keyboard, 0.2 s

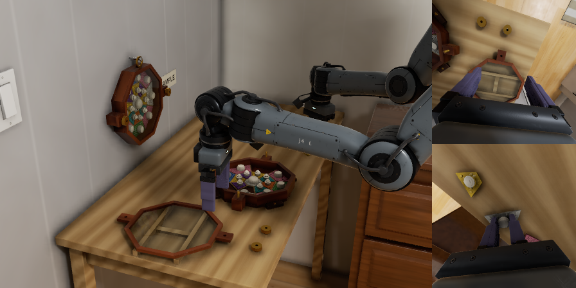R 337 698 1586, 0 100 0, -60 0 80, 25. L 0 580 1005, 0 100 0, -30 0 -96, 94. Base. Camera 719, 0 42 91, 100 0 0

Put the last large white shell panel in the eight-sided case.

R> x24
